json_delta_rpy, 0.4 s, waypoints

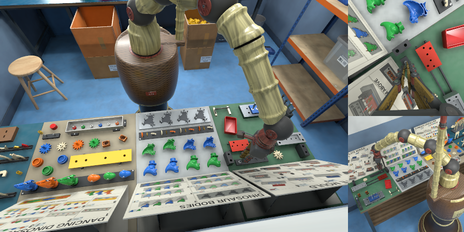R 650 397 62, -1 0 -100, -86 51 1, 5. Base. Camera 879 27 800, -56 9 -83, 14 99 2

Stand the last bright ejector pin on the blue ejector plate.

{"arm": {"position": {"x": -13.2, "y": 12.8, "z": 63.8}, "rotation": {"roll": 0.1, "pitch": 0.6, "yaw": 1.5}, "grip": 0.00}, "base": {"forward": 0.2, "left": 0.2, "turn_left": 0.0}}
